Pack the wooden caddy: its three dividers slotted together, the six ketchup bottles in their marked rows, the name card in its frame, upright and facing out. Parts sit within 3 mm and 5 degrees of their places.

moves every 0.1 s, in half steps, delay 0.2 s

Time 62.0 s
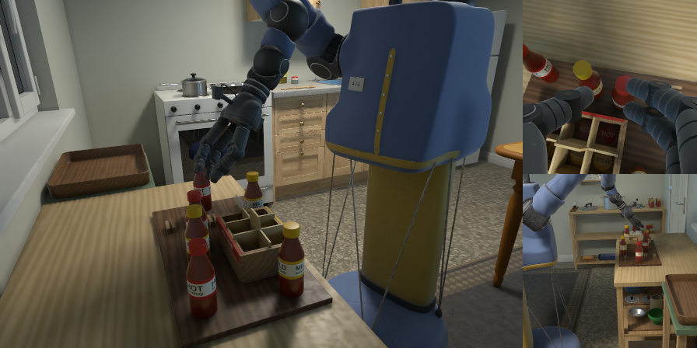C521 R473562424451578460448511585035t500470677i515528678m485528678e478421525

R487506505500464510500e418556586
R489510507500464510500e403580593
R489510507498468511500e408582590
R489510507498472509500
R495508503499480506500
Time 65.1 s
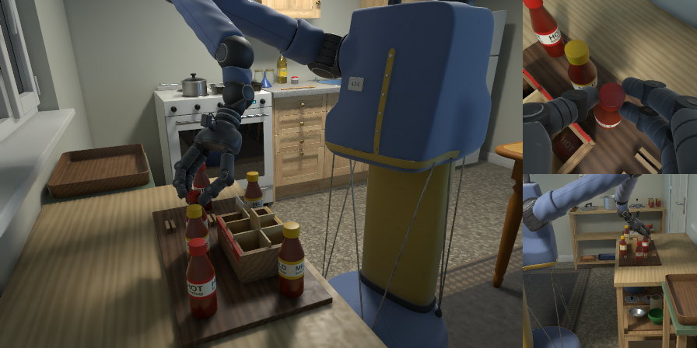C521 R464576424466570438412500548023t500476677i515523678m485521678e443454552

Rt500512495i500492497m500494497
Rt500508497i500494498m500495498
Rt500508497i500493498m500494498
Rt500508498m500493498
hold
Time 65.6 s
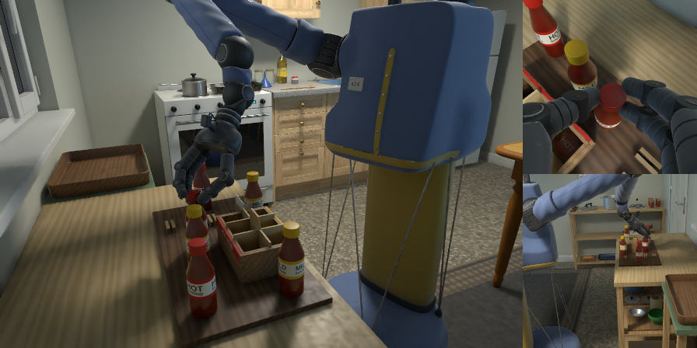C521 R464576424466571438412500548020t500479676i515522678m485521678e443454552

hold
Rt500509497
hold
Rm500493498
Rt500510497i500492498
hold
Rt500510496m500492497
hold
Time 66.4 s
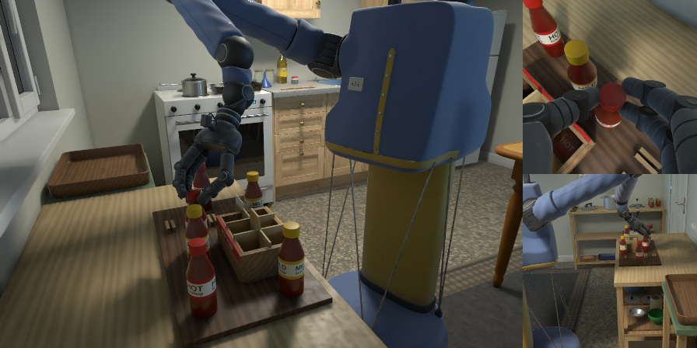C521 R464576424466570438412500548020t500479676i515522678m485521678e443454552

R506498501t500510496i500491497
R506486501m500491497
R504472499t500511496
R504448499
R504426499500498500500
R504410499e507466556
R504402499500496500500e512462559
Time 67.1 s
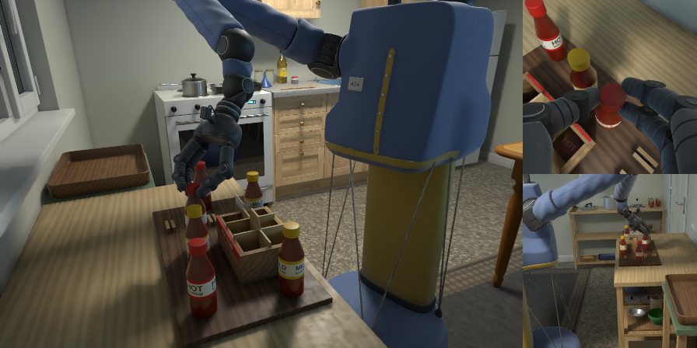C521 R464570424466570438412500548020t500479676i515522678m485521678e444450554

R505400497e512464557
R503400497500496500500e513468554
R509412496
R516426490500498500500
R532456478500496500500
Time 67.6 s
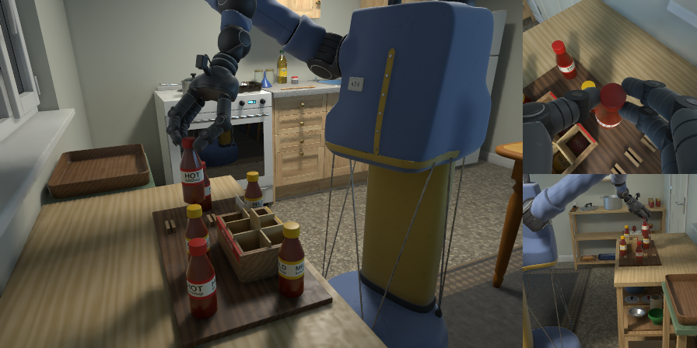C521 R464544424468570437411500545020t500479676i515522678m485521678e451436565

R546484468
R560516459500498502500e504506450
R573536452500496502500e505512429
R578546448e504520423
R577546451498496500500e505524425
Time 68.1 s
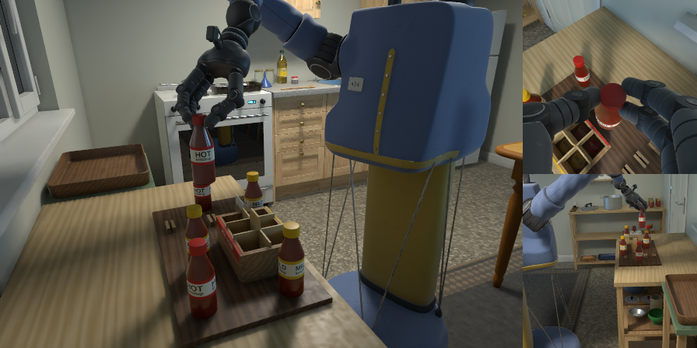C521 R476536416470571436409500542020t500479676i515522678m485521678e458430554

R569542455498496500500e504526433
R559534463e501526446
R543526473500498500500e496524466
R529514483
R515506492
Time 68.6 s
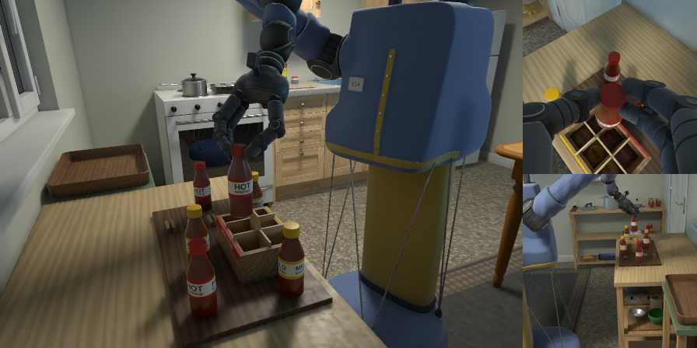C521 R492546404471570435408500540020t500479676i515522678m485521678e463431535

hold
hold
hold
R506504499
R505512497502500500500
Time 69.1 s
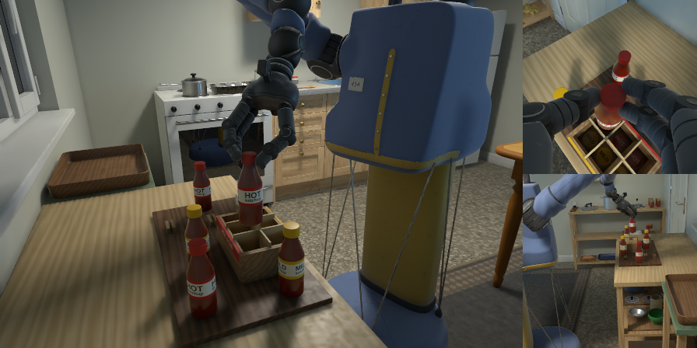C521 R495549402472570435408500540020t500479676i515522678m485521678e465432531

R503526497
R504538499502498500500
R504552499
R502560500e471548491
R504564501e472548488
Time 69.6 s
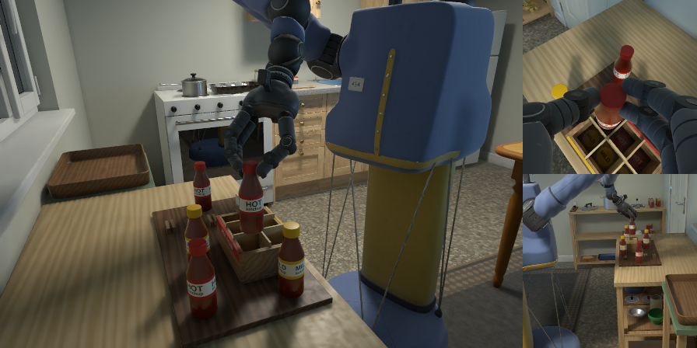C521 R496555401473571435408500539020t500479676i515522678m485521678e462438527

R504560501e471552491
R504550501e470548497
R504538501e474540502
R502522501
R504514501
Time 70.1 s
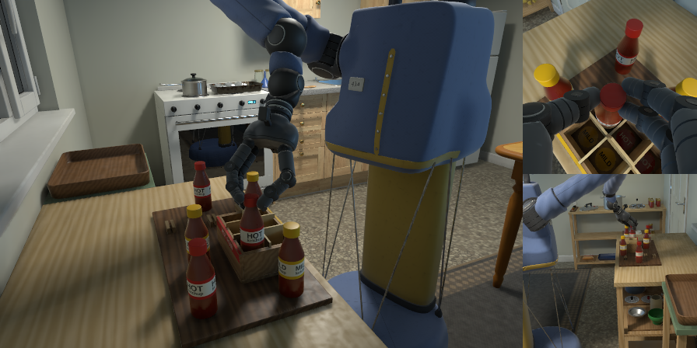C521 R496571401473571435408500539020t500479676i515522678m485521677e460446521

hold
hold
hold
hold
R504500499
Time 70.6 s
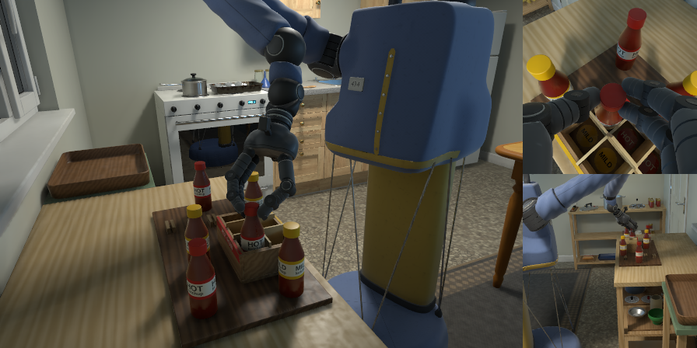C521 R496574401473571435408500539020t500479676i515522678m485521678e459448520

hold
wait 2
R502502501t500505499i500496499m500495499
Rt500500501i500499500m500499500
R504502499t500499500i500501500m500502500
Rt500498499i500503500m500503500
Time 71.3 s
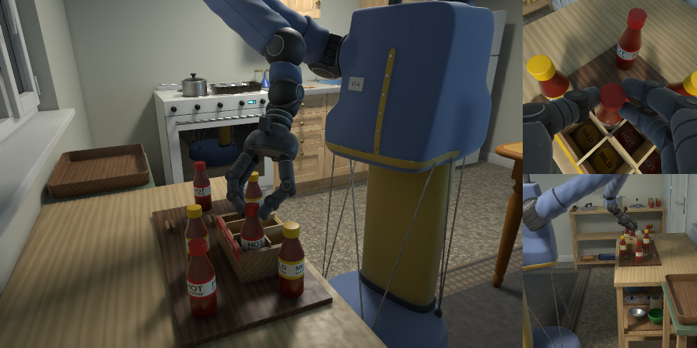C521 R495574401473571435408500539020t500479677i515522678m485521678e459448520

Rt500497499i500504500m500504500
Rt500493500i500505500m500506500
Ri500505499
Rm500502500
Ri500499500
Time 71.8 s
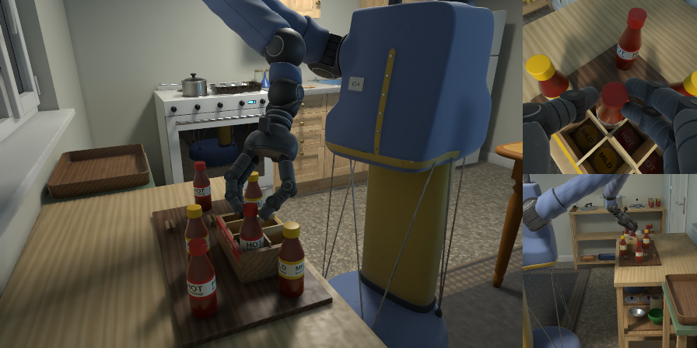C521 R496574401473571435408500539032t500473677i515528678m485527678e459448520

Ri500499500
hold
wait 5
R501488498
R499472494
R495452489
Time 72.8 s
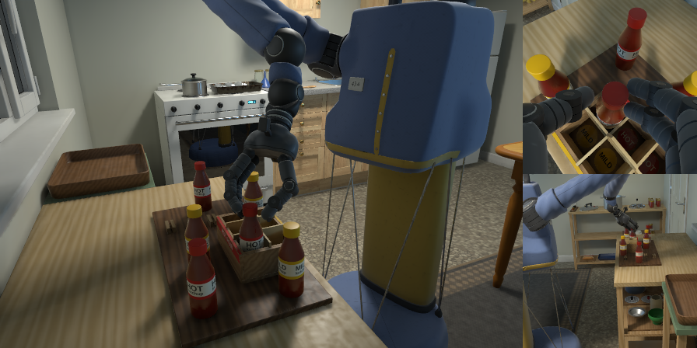C521 R496574401473571435408500539035t500471677i515528678m485528678e459448520

R489440480
R477440464e493486530
R466454451498502500500e491500521
R456484438e482524504
R451508432496500501500
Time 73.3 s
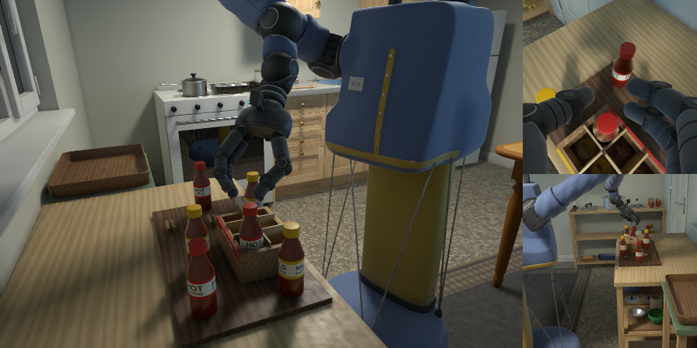C521 R490559394472571435408500539035t500471677i515528678m485528678e461441524

R453520433497500503500
R457524440497502503500
R473518457
R483512473496500501500
R495506489
